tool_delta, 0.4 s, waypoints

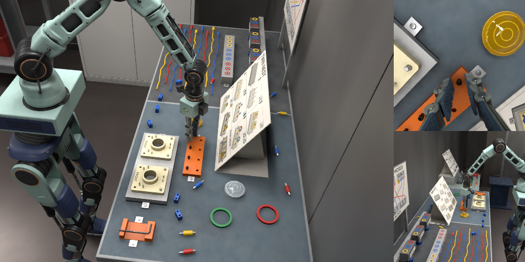R 25 956 959, -1 100 -1, 59 1 81, 22. Base. Camera 1001, 3 70 71, 100 -4 0

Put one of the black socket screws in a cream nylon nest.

R500500503500500500500 B500500500
